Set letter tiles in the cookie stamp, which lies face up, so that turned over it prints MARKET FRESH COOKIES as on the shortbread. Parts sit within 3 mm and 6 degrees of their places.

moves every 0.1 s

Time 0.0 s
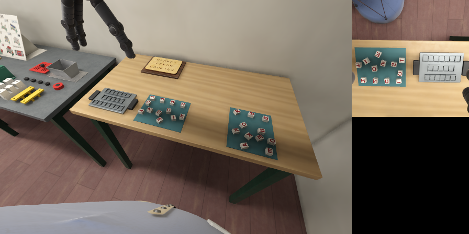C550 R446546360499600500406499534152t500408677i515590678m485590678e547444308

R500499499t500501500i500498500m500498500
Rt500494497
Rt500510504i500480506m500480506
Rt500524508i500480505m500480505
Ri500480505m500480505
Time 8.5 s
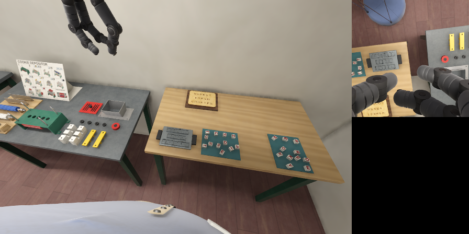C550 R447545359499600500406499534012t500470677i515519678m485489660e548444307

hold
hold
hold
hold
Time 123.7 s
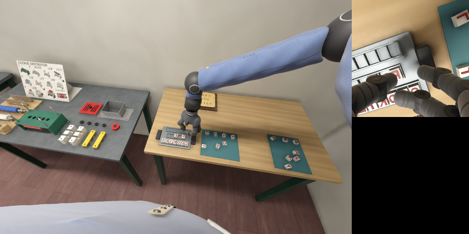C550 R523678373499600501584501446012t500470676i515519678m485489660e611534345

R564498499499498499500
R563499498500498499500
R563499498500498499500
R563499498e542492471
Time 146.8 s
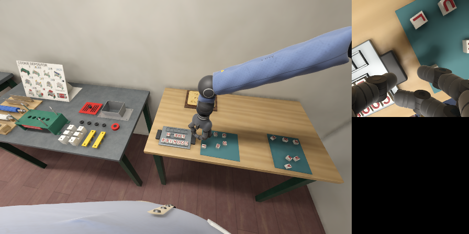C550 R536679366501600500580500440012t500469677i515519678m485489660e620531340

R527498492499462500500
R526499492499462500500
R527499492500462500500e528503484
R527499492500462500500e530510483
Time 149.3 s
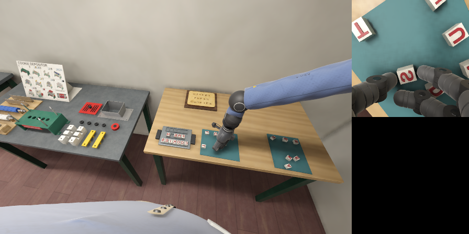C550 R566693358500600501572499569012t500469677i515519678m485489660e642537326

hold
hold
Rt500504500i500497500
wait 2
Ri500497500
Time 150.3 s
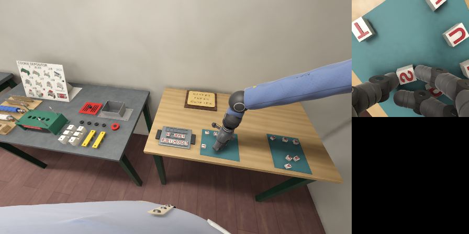C550 R566693358500600501572499569006t500473677i515514677m485489660e642537326

hold
Rt500503499
Rt500504499
hold
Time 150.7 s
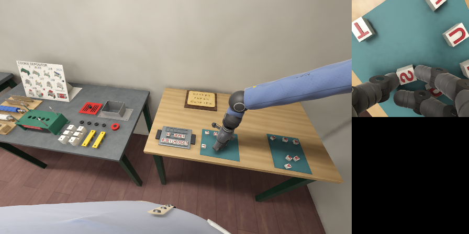C550 R566693358500600501572499569006t500474677i515514677m485489660e642537326

R499498499
R499492499
R498484500500501500500e500488498
R495477501500505500500
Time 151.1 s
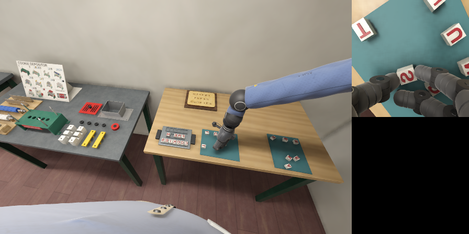C550 R566690358500600501572499569005t500474677i515514678m485489660e642534326

R491474501500509500500
R484476503500517499500
R477480505500524499500
R469487508500532500500
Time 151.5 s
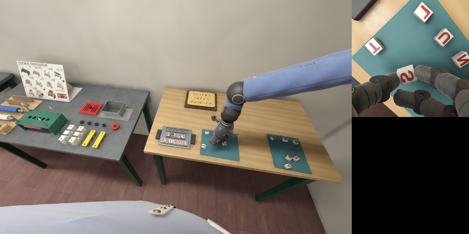C550 R560681360501600501586499551005t500474677i515514678m485489660e640530327

R464493509500538500500
R462498509500541500500e475514519
R462499509500541499500e475515519
R462499508500540500500e477517517
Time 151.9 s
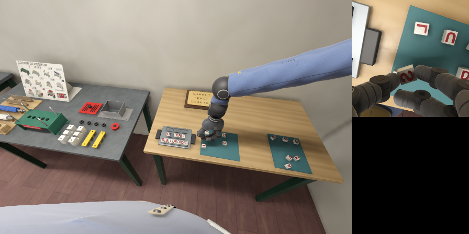C550 R546678363501600500600499497005t500474677i515514678m485489660e630534334

R462499508500541500500
R462499509501541500500
R462499509501541500500
R462499509501541500500
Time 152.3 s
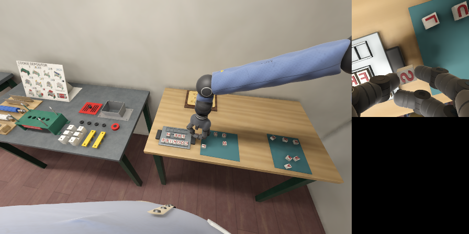C550 R530679367501600500581499442005t500474677i515514678m485489660e621542341

R462499508500541500500
R462499508500541499500e472516514
R462499509501541499500
R462499509501541500500
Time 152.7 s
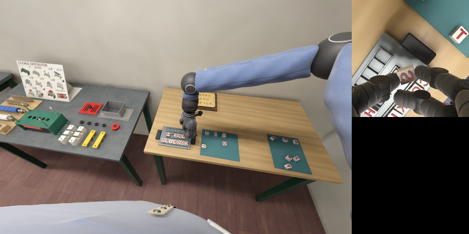C550 R515679371501600499535499406005t500474677i515514678m485489660e609549347

R462500508501541500500e472516511
R462502508501541500500e465501513
R463504508501539500500e465503512
R468506509501534500500e473514508
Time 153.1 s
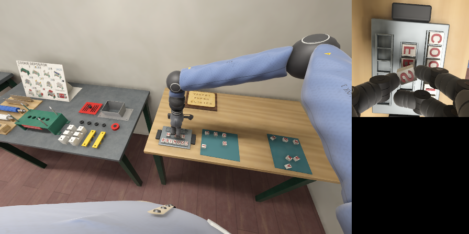C550 R500680375500600500477500403005t500474677i515514678m485489660e595552351

R474512506500528500500e480523505
R483511504500520500500e486518503
R489510501501512500500e493512501
R495506500
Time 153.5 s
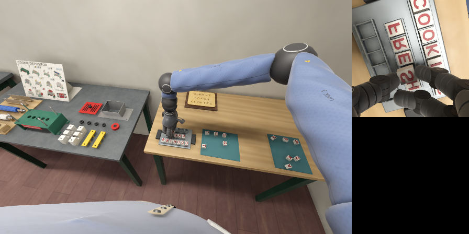C550 R493684377500600499448499414005t500474677i515514678m485489660e589559353

hold
R499499499500500500500
hold
R499500499
R498503499
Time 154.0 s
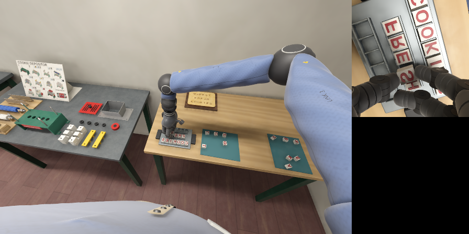C550 R492685377500600500448500415005t500474677i515514678m485489660e588559353

R498507499500501500500
R498508499
R499506500
R499503500
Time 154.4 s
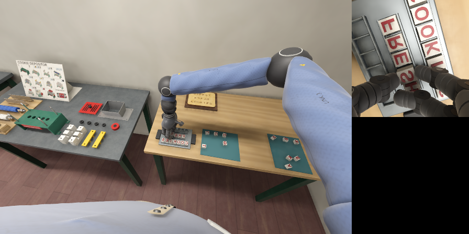C550 R492688377500600499447499415005t500474677i515514678m485489660e588562353

R499502499
R499502499
hold
hold
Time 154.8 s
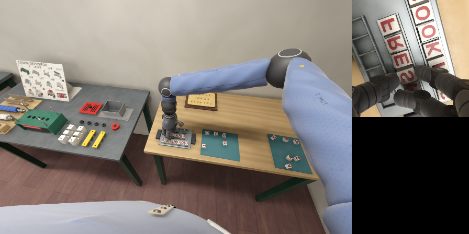C550 R492689377500600499447499415005t500474677i515515678m485489660e588562353

hold
Rt500497500i500502500
hold
Rt500498499
Rt500497500i500502500
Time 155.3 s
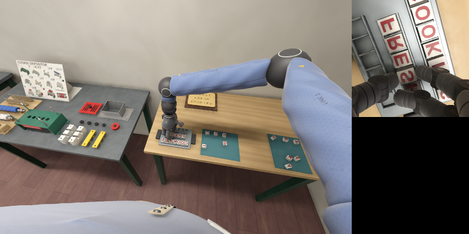C550 R492689377500600499447499415008t500472676i515516678m485489660e588562353

Rt500496500
Rt500496501
Rt500495501i500502500
Rt500495502i500503500
hold
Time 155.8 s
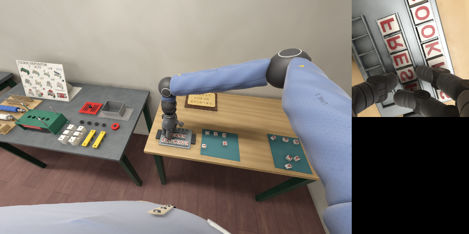C550 R492689377500600499447499415009t500471676i515517677m485489660e588562353

Ri500504501
hold
Rt500494501
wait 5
R499493500
R500485500
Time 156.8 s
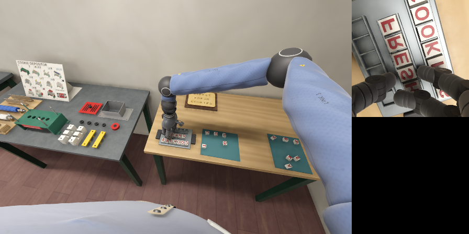C550 R492687377500600499447499415015t500467677i515519678m485489660e588562353

R506478499500499500500t500499501i500502501
R514476498500498500500t500503500i500499501
R527478498500496500500t500504499
R539483497500495500500i500498500
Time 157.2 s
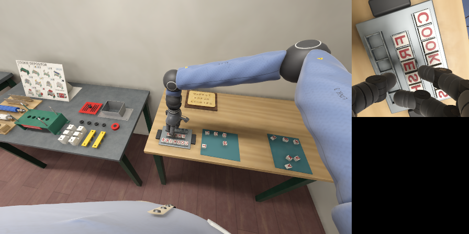C550 R500679377500600500450500413013t500469677i515519679m485489660e595556352

R553489497500493500500e548485485
R561494496499492500500e553486481
R565497496499492500500e554489476
R565498497499492500500e554490474
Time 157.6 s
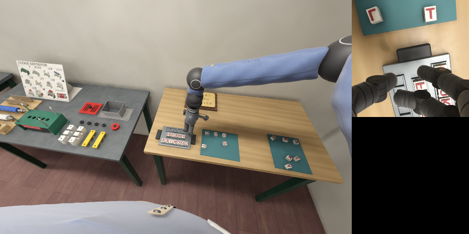C550 R525676375499600500460499408012t500470677i515519678m485489660e616548344

R565501496499491499500
R565497498500491499500
R564501496500492499500
R564498497500492500500e547490466
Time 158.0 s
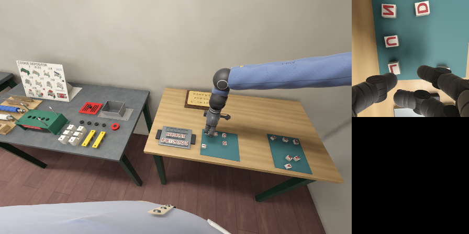C550 R553677374500600500472499404012t500470677i515519678m485489660e637546331

R564498496500491500500
R565499496500491499500
R565499497500492499500
R565499497500492500500e536493463
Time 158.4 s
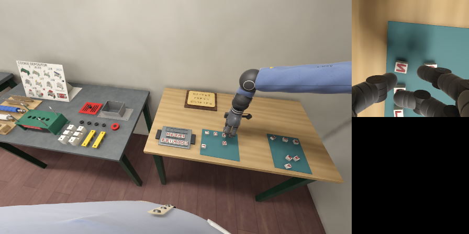C550 R580677373500600500484500401012t500470677i515519678m485489660e654543316

R564498497500492500500e531492465
R564498496500492499500e528494466
R564498497500492499500e527496466
R565499497500491500500e525496466
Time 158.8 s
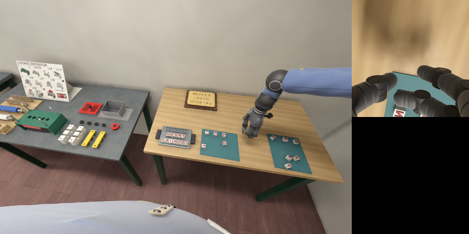C550 R608677372500600499496499400012t500470677i515519678m485489660e667540301

R565498497500491500500
R565500496500492499500
R564501497500492499500
R563506496500492499500e513501478
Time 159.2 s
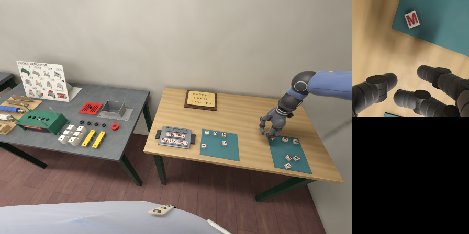C550 R635678371500600499509499400012t500470677i515519678m485489660e675538288

R555510497500493499500e510502483
R543512498500494499500e507508489
R528513499500496499500e506517492
R517512499501498499500e505522493
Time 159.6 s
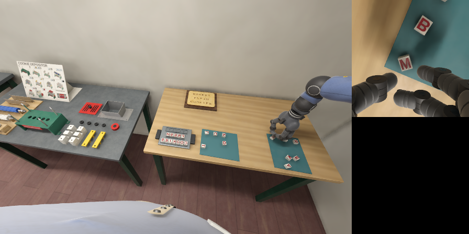C550 R652684370500600499516499401012t500470677i515519678m485489660e679541282

R507508499e503517496
hold
R498498499500500500500
hold
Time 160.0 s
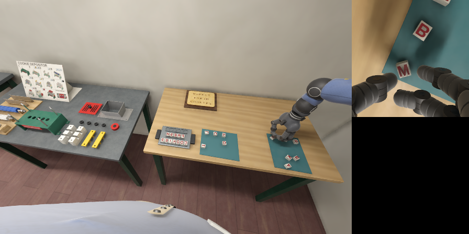C550 R653685370500600499517499401012t500470677i515519678m485489660e680544281

hold
hold
hold
R498505502
R497511504
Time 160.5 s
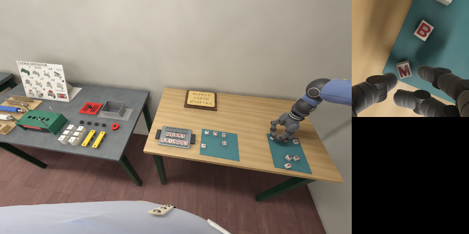C550 R653687371500600499517499401012t500470677i515519678m485489660e679545281

R497513504
R498511501
R499509499
R499506499
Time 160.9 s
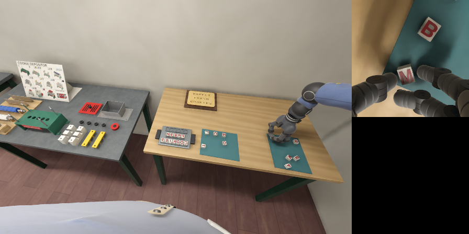C550 R653692371500600499517499401012t500470677i515519678m485489660e678548283

hold
hold
hold
Rt500502501i500496499
Rt500501501
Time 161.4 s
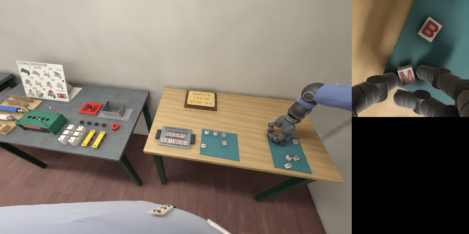C550 R653692371500600499517499401010t500471677i515517678m485489660e678548283

Rt500501501i500496499
Rt500502501i500496499
Rt500503500i500496499
Rt500504499i500496499
